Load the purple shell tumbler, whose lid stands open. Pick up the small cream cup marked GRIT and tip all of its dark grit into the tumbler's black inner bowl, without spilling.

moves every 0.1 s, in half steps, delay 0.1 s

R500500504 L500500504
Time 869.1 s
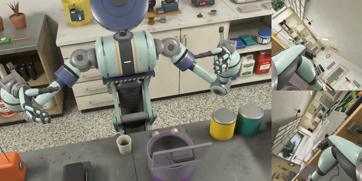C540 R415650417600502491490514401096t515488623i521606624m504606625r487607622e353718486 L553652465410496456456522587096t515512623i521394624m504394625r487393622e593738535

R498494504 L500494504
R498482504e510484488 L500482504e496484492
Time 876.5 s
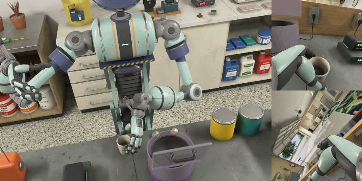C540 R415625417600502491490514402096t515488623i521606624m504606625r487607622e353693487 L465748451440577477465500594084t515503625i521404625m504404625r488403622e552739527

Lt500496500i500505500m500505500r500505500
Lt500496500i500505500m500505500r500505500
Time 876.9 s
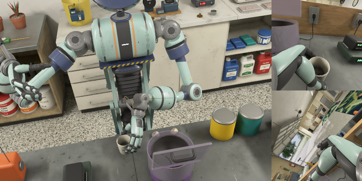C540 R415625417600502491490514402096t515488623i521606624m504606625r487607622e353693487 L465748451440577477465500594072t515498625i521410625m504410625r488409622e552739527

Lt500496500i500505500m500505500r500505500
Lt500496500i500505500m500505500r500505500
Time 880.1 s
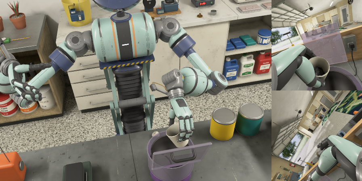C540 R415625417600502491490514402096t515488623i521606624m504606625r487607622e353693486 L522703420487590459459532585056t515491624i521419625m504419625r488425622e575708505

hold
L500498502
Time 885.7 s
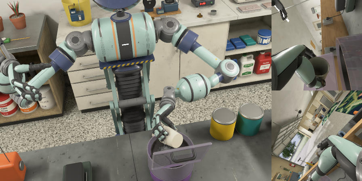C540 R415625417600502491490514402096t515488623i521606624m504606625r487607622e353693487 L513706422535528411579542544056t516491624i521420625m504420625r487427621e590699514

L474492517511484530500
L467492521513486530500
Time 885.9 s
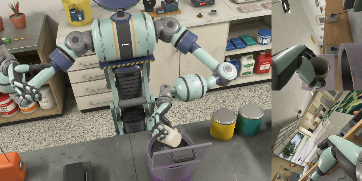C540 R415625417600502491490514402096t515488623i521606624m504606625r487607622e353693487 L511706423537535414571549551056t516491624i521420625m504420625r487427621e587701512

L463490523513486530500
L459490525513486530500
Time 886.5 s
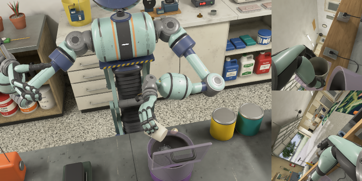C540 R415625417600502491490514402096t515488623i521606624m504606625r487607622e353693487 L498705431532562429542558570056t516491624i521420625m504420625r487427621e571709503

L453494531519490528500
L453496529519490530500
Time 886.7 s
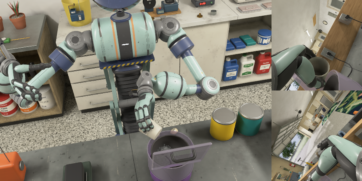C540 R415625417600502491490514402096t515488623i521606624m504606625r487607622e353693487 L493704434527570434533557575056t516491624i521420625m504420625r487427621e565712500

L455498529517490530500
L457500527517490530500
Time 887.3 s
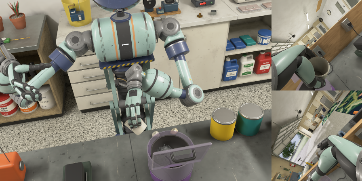C540 R415625417600502491490514402096t515488623i521606624m504606625r487607622e353693487 L479706442505588453506547588056t516491624i521420625m504420625r487427621e547719497

L469514521515494532500
L474516519515494532500
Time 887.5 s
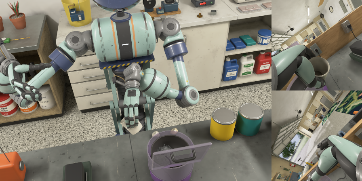C540 R415625417600502491490514402096t515488623i521606624m504606625r487607622e353693487 L475707445495591459498541591056t516491624i521420625m504420625r487427621e542722498

L476520517515492532500
L480524516515492532500
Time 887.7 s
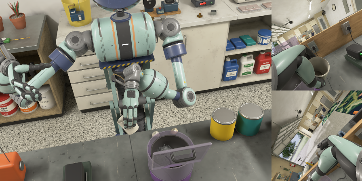C540 R415625417600502491490514402096t515488623i521606624m504606625r487607622e353693487 L472710447484592464491535593056t516491624i521420625m504420625r487427621e539725501

L482528516513492532500
L484532514513492532500
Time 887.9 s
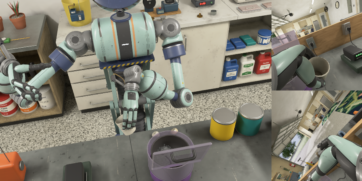C540 R415625417600502491490514402096t515488623i521606624m504606625r487607622e353693487 L469712448474591469484528595056t516491624i521420625m504420625r487427621e536729505

L488538512513492532500e503532542
L492544510513492532500e525520535
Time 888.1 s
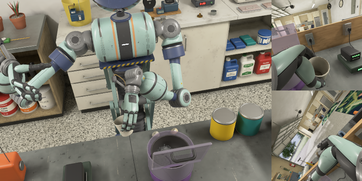C540 R415625417600502491490514402096t515488623i521606624m504606625r487607622e353693487 L467716449464589472478521595056t516491624i521420625m504420625r487427621e534733510

R500498504 L496548508511490532500e545510527
L498554506511488532500e545510531
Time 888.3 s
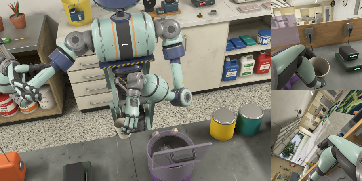C540 R415625417600502491490514402096t515488623i521606624m504606625r487607622e353693487 L466721450454585476473513595056t516491624i521420625m504420625r487427621e536736514

L500560504511488530500e531520545
L498568504508492520500e521522549
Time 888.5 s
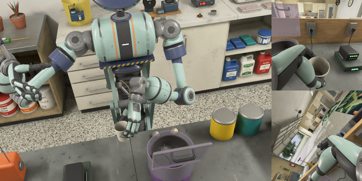C540 R415625417600503491490514402096t515488623i521606624m504606625r487607622e353693487 L465727450445580477467505594056t516491624i521420625m504420625r487427621e541738518

L498572504e517516540
L498568506500500502500
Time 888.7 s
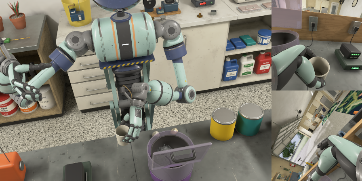C540 R415625417600502491490514402096t515488623i521606624m504606625r487607622e353693487 L465735451440577477465500594056t516491624i521420625m504420625r487427621e543740524

L500554504e501512528
L500542502e496510520
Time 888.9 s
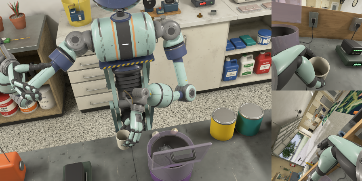C540 R415625417600502491490514402096t515488623i521606624m504606625r487607622e353693487 L465742451440577478465500594056t516491624i521420625m504420625r487427621e545742529

L500530502
L500520504
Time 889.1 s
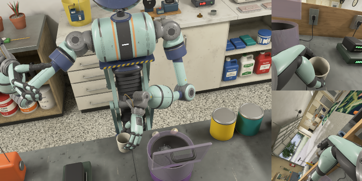C540 R415625417600502491490514402096t515488623i521606624m504606625r487607622e353693486 L465746451440577478465500594056t516491624i521420625m504420625r487427621e544744533

L500512504
L500506502
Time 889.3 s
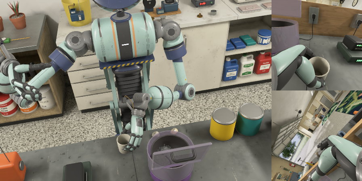C540 R415625417600502491490514402096t515488623i521606624m504606625r487607622e353693486 L465748451440577477465500594056t516491624i521420625m504420625r487427621e544744534

hold
hold
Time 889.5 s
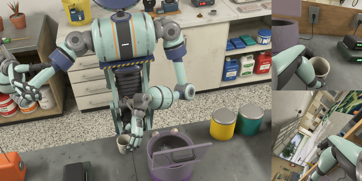C540 R415625417600502491490514402096t515488623i521606624m504606625r487607622e353693486 L465748451440577477465500594056t516491624i521420625m504420625r487427621e544744535

Lt500487500i500507500m500504500r500501500
Lt500496500i500502500m500502500
Lt500501500i500499500m500499500r500499500
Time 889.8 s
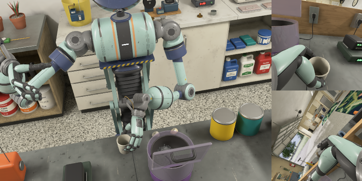C540 R415625417600502491490514402096t515488623i521606624m504606625r487607622e353693486 L465748451440577477465500594056t516491624i521420625m504420625r487427621e544744534

hold
Li500499500m500499500r500498500
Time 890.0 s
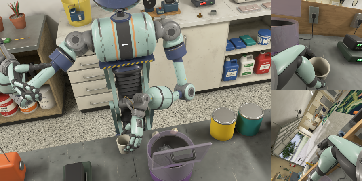C540 R415625417600502491490514402096t515488623i521606624m504606625r487607622e353693486 L465748451440577477465500594059t516493624i522419625m504419625r487426621e544744534

Lt500501500i500499500m500499500
Lt500503500i500497500m500497500r500497500
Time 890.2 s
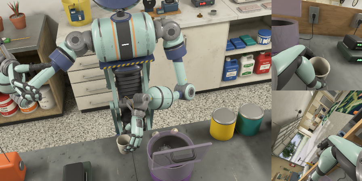C540 R415625417600502491490514402096t515488623i521606624m504606625r487607622e353693486 L465749451440577477465500594060t516493624i522418625m504419625r487425621e544744534

Lt500506500i500493500m500492500r500491500
Lt499508500i500490500m500490500r500485500
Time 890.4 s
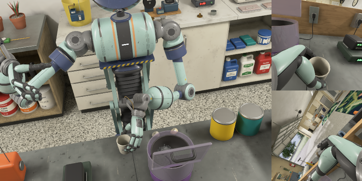C540 R415625417600502491490514402096t515488623i521606624m504606625r487607622e353693486 L465749451440577477465500594063t516495624i522416625m504417625r487424621e544744534

Lt499509500i499489500m500488500r500482500
Lt499509500i499489500m500489500r500483500
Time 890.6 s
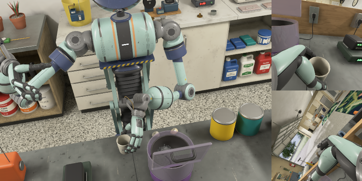C540 R415625417600502491490514402096t515488623i521606624m504606625r487607622e353693486 L465749451440577477465500594075t516500624i522410625m504410625r487414621e544744535

Lt499507500i500491500m500491500r500487500
Lt500503500r500493500
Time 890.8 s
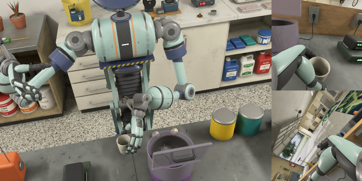C540 R415625417600502491490514402096t515488623i521606624m504606625r487607622e353693486 L465749451440577477465500594088t515506624i521402625m504403625r487403622e544744535

Li500498500m500497500
L500496504
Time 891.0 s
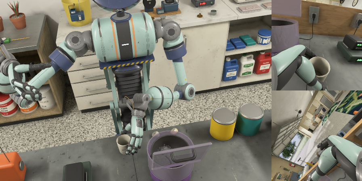C540 R415625417600502491490514402096t515488623i521606624m504606625r487607622e353693486 L465749451440577477465500594093t515508624i521399625m504400625r487399622e544744535

L506480506
L512462508
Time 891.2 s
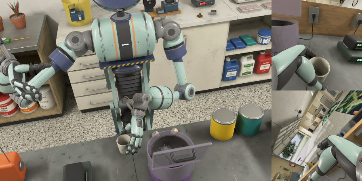C540 R415625417600502491490514402096t515488623i521606624m504606625r487607622e353693486 L465748451440577477465500594093t515507624i521399625m504399626r487399622e544744534

L518444510
L520430510e511482460
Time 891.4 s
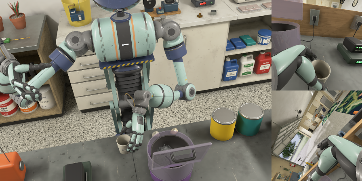C540 R415625417600502491490514402096t515488623i521606624m504606625r487607622e353693486 L467743452440577477465500594093t515507624i521399625m504399626r487399622e545744534

L524416511e509478450
L524408513e503476446
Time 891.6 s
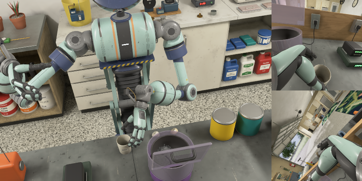C540 R415625417600502491490514402096t515488623i521606624m504606625r487607622e353693486 L470735452440577477465500594093t515507624i521399625m504399626r487399622e546743531

L520412512e497474446
L516422508e493474446
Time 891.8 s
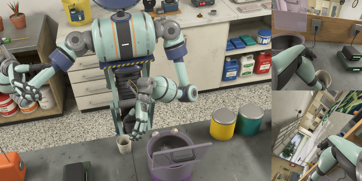C540 R415625417600502491490514402096t515488623i521606624m504606625r487607622e353693486 L472725453440577477465500594094t515507624i521399625m504399626r487399622e546741526

L512436506e495474452
L506450506e505472456
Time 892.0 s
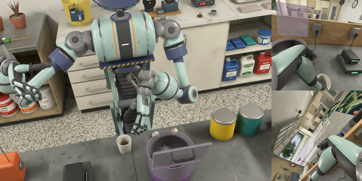C540 R415625417600502491490514402096t515488623i521606624m504606625r487607622e353693486 L474717454440577477465500594094t515507624i521399625m504399626r487399622e546738521

L504470506e511478470
hold
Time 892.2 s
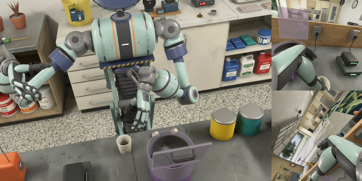C540 R415625417600502491490514402096t515488623i521606624m504606625r487607622e353693487 L475712454440577477465501594094t515507624i521399625m504399626r487399622e546736516

hold
L498498502
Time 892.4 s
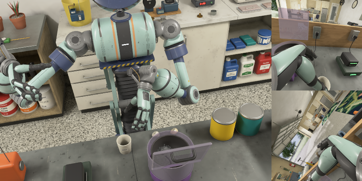C540 R415625417600502491490514402096t515488623i521606624m504606625r487607622e353693487 L475712455440577477465500594094t515507624i521399625m504399626r487399622e546735515

hold
hold
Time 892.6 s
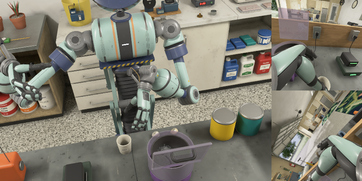C540 R415625417600502491490514402096t515488623i521606624m504606625r487607622e353693486 L475712454440577477465500594094t515507624i521399625m504399626r487399622e546735515

hold
hold
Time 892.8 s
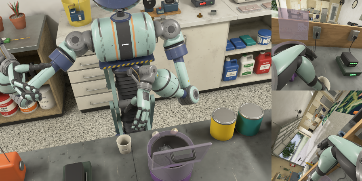C540 R415625417600502491490514402096t515488623i521606624m504606625r487607622e353693486 L475712454440577477465500594094t515507624i521399625m504399626r487399622e546735515

hold
hold
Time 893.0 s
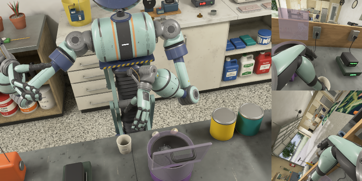C540 R415625417600502491490514402096t515488623i521606624m504606625r487607622e353693486 L475712454440577477465500594094t515507624i521399625m504399626r487399622e546735515

done
